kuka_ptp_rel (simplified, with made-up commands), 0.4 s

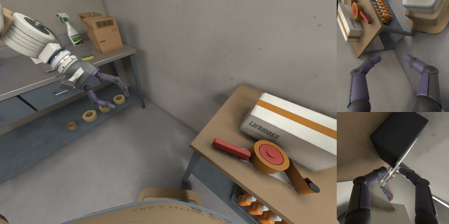R joints 93 74 -122 44 -49 -45 134, 241 -930 77, -19 -92 -35, 41 -40 82, 28, tips 0 -23 146, 0 22 147. L joints 99 53 -66 104 -84 33 80, 382 198 192, 0 -63 -78, -30 74 -60, 55, tips 0 36 146, 0 -36 146. Torso joints 447. Base. Head 4 48. Camera 104 4 454, 66 5 -75, 7 -100 0

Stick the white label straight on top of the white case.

R: PTP_REL {A1 0.02, A2 -0.06, A3 0.15, A4 0.34, A5 -0.37, A6 -0.32, A7 0.32}
R: GRIP(28.0)
L: GRIP(55.7)
